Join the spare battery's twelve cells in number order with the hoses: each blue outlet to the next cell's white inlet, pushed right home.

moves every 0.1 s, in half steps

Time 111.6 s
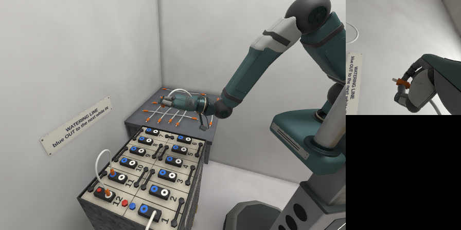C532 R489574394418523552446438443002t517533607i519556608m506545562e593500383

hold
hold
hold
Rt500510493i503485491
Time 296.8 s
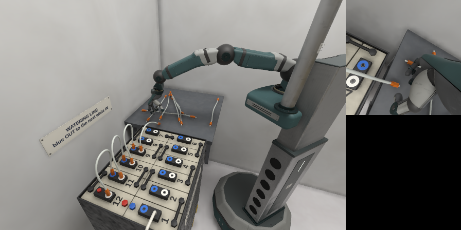C532 R477633468533588466427547550031t516515608i516579608m506543574e565543460

hold
hold
R494484506t501510499i501489500
R489468512501502503500t500502500i500498500
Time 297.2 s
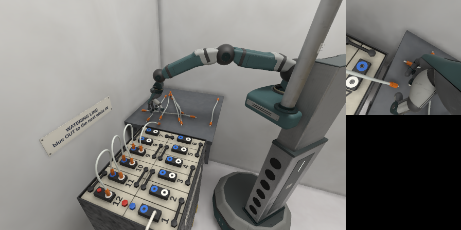C532 R476631469533588466427546550025t516519607i516574608m506543574e565543460

R484450521501502507500t500503500i500497499m500500498
R479438525501502510500t501502499i501495499m500500501
R479434527501504510500i501494500m500500501
R483442527501504510500t501503499i501495500
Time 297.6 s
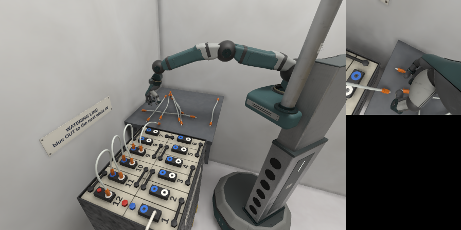C532 R472620474526590466426541553020t517522607i517570608m506543574e566540462

R494466524502502508500t500502500i500498500
R504488518502502505500
R506500510t500500499i500498499
Rt500503498i501495498m500500498
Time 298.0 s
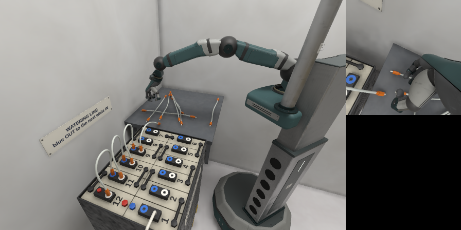C532 R472617477523592467425538554017t517523606i517568607m506543575e568535464

Rt500501500i500499500m500500499
Rt500504499i500497499m500500498
R501504498t500500501i499503501m500500501
R506520497503496506500
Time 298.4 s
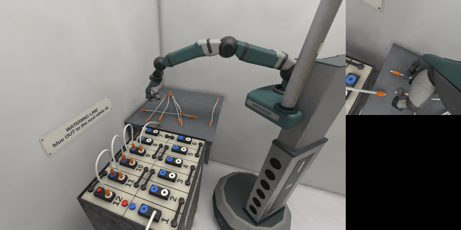C532 R472617477522592467425538554014t517526606i517566607m507543573e568535464

R514540496506492515500
R523558495510486524500
R528574495513484530500
R531582494515482531500
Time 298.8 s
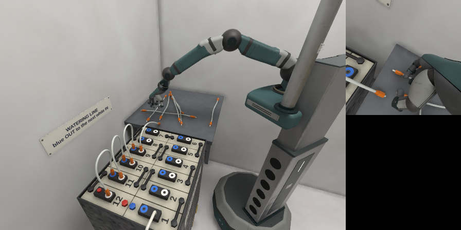C532 R476631476509597476415520548016t517525606i517568608m506543574e570528463

R530584491515482531500
R524572490514484528500
R516560488514486524500
R507544488511490517500
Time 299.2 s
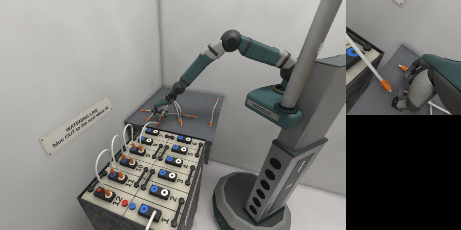C532 R479645474494599486408499539016t517525606i517568608m506543574e570528462

R502530488505492512500
R500514491503496506500
hold
hold
hold
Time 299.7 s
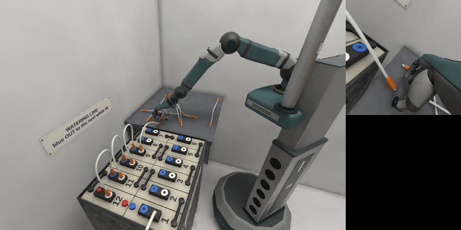C532 R479648473490599488407495536016t517525606i517568608m506543574e569530461

R495512493
R491524484500498500500
R491530479500496500500
R492524482
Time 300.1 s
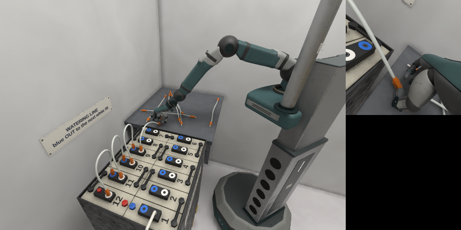C532 R478652470490599488406495535016t517525606i517568608m506543574e567534460

R496518486
R498512492500498500500
hold
hold
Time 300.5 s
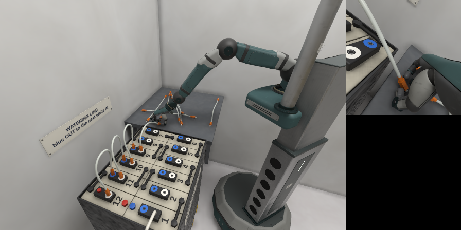C532 R477654468491599488406495534016t517525606i517568608m506543574e566537459

hold
Rt501505500i501495500
hold
Ri501495500
Ri500495500
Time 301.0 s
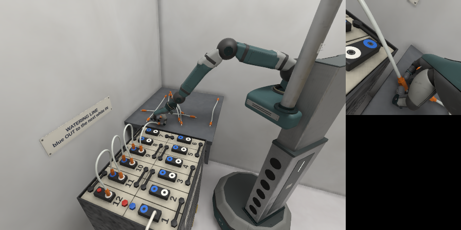C532 R477654468491599488406495534009t518530606i518563608m506543574e566537459

Rt500501500i500495500
Rt500502500i500495500
Rt500503500i501495500
R500500500t500504500i501495500
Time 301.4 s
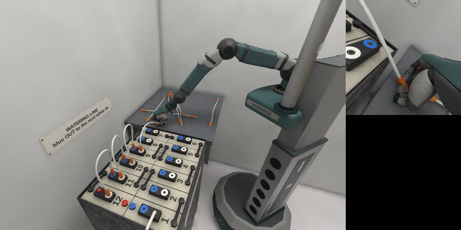C532 R477654468491599488406495534004t518532607i518558608m507543574e566537459

Rt501503498i501496498
Rt502513492i503487491m500500497
Rt503522485i505479483
Rt503525484i506477482m500500497
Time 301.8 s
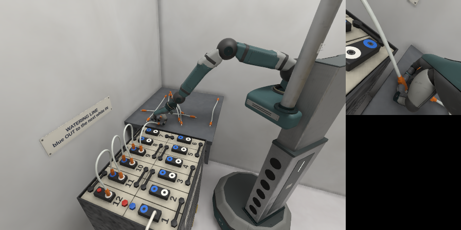C532 R477654468491599488406495534003t519533606i518558608m507543572e566537459

R500498500t503527483i506475481m500500497
R500494500m500500497
R500490500t502526482i506475480m500500497
R500486500t502526481i506475479m500500497
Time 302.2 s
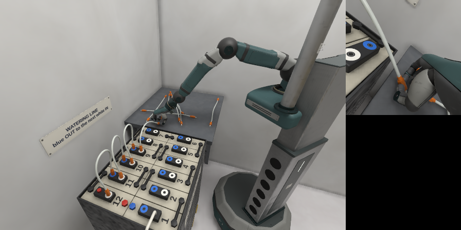C532 R477653468490599488406495534002t519534607i518557609m507543568e567536459

R500484500
Rm500500497
hold
Rm500500497
hold
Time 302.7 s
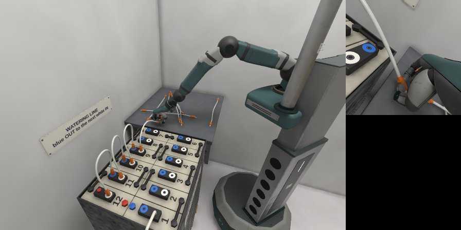C532 R477651468491599488406495534002t519534607i518558609m507544564e567534459

R502496501499500502500
R501478498497506505500m500501499
R499458497491512509500
R495438488485518515500
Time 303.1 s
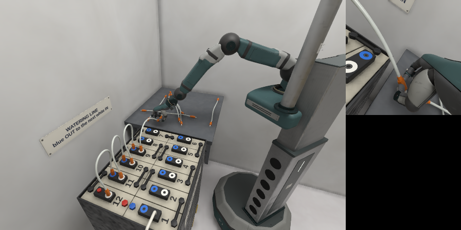C532 R477646468485598484408493539002t519534607i518558609m507544563e568531459

R490428476479520518500
R484430462475520521500
R477436451472520521500
R471448441471516523500
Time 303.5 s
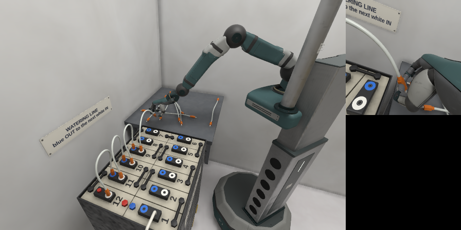C532 R472632459468590471416488554002t519534607i518558609m507544563e571523456

R466458434470514522500
R463470425468512521500
R462480423469510520500
R461494422467510519500
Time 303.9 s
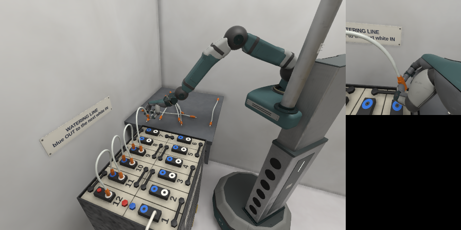C532 R464625443452576456423488563002t519534607i518558609m507544563e570523450

R462506423464508519500
R463518425464508519500
R465530431465508518500
R474540447469506515500
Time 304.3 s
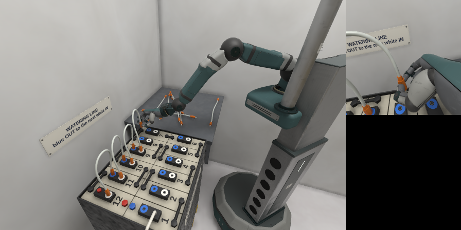C532 R456629428441557443428496569002t519534607i518558609m507544563e566534443

R482544465475506512500
R492538482482504508500
R497528494490504506500
R500516500
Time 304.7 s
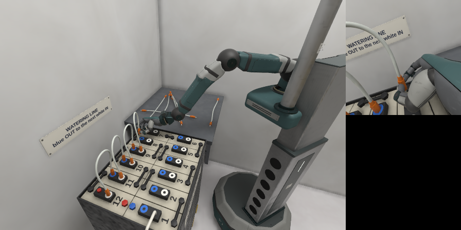C532 R454636425437547438430500572002t519534607i518558609m507544563e564545441

hold
R502500501500500500500
hold
hold
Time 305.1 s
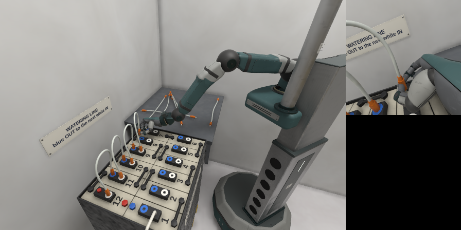C532 R454636425437547438430500572002t519534607i518558609m507544563e563546441

R504506500506498506500
R510512499512496511500
R511516497512494511500
R509512496510496507500
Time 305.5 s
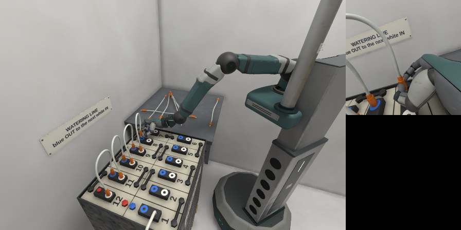C532 R455639424435547440429491569002t519534607i518558609m507544563e563548441

R505508498t501526482i506474478m500501500
R503508499
R500508500502500501500
R500508500
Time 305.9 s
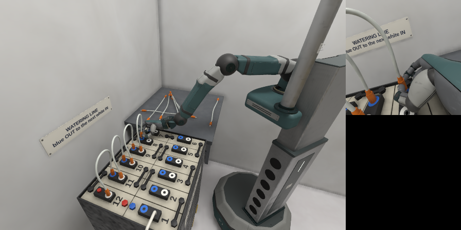C532 R456640424435547440428489569003t518534607i519558609m507545563e563550441

R500508500
R502508501
hold
hold
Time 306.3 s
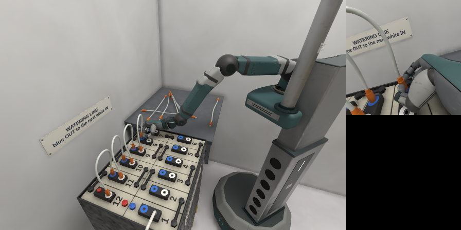C532 R456641424435547440428488569003t518534607i519558609m507545563e563551441

R502502501
R502496501
R501494498
hold
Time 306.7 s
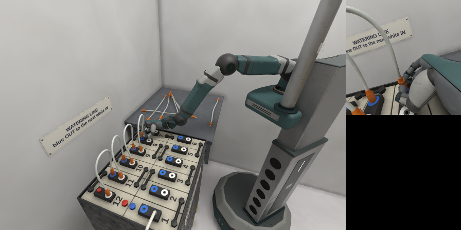C532 R456640424435547440428489569002t515534607i519558610m507545563e563550441

R502500496500500500500t505525482i506474476
R501506498
R500508500
R500508500
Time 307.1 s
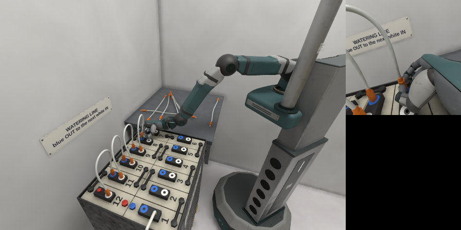C532 R456641424435547440428489568003t516534607i519558609m507545563e563550440

hold
hold
R500500500
R502494501
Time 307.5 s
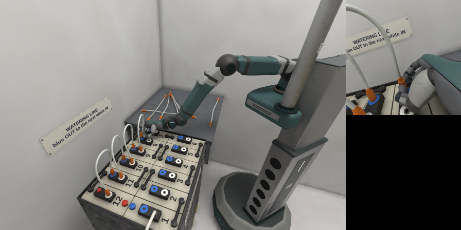C532 R456641424436547440428489568003t516534607i519558609m507545563e563551440

R503494499
R504494500
R504502500
R502506501
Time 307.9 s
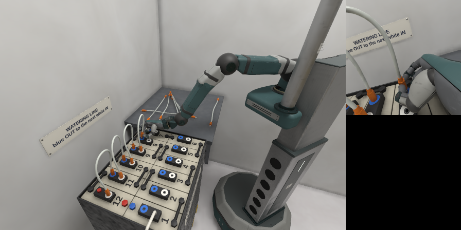C532 R457640424436547440428489568003t516534607i519558609m507545563e563549440

R500508500
R500506500
hold
R502504501
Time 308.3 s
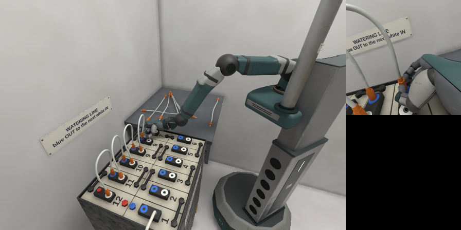C532 R457641424435547440428489568003t516534607i519558609m507545563e563550440

hold
hold
R497506501
R494506503
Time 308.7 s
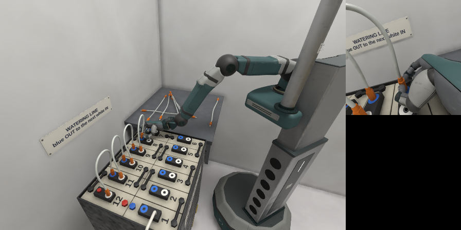C532 R457641424435547440428488568003t517534607i519558609m507545563e563551440

R495508504
R498510504
R500514500
R501518498
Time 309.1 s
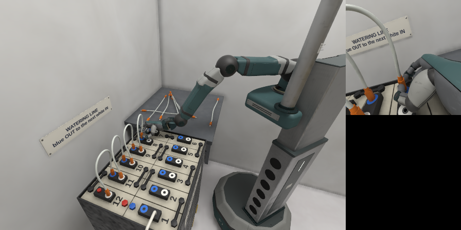C532 R456642424435547440428488569003t519534607i519558609m507545563e563552441

R503522499
R504522497
R504526497
R502526496
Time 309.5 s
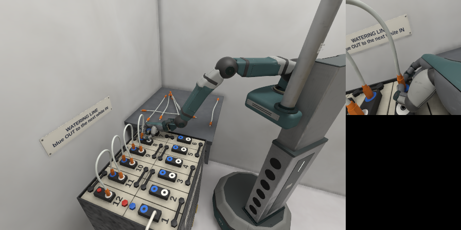C532 R456644424435547440428488569003t520534607i519558609m507545563e563554441

R504524497
R504522497
hold
hold
hold
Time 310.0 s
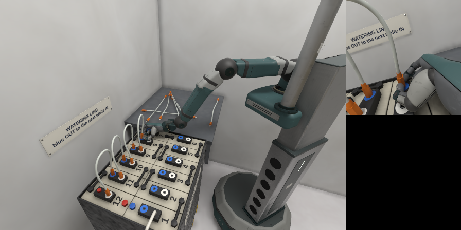C532 R456645424435547440428488569003t521534607i519558608m507545563e562555441

hold
R503508499
R502498501
hold
